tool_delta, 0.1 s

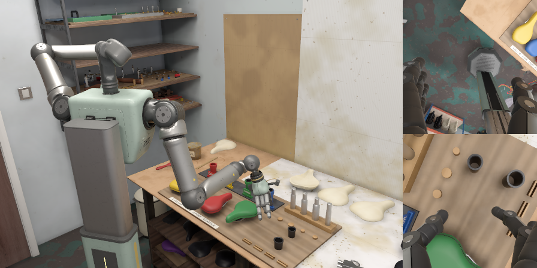R 270 923 1380, 33 93 -15, -34 -3 -94, 67, tips 0 -43 145, 23 103 129, 0 42 147, -23 96 135. L -516 521 1823, 0 100 0, 96 0 -29, 126, tips 0 76 145, 23 -74 147, 0 -74 147, -23 -74 147. Base. Camera 1059, -2 36 93, 100 5 0

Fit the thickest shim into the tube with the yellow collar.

R522545513499498501501t500500500i500500500m500500500r500505496 L500500500 B500500500
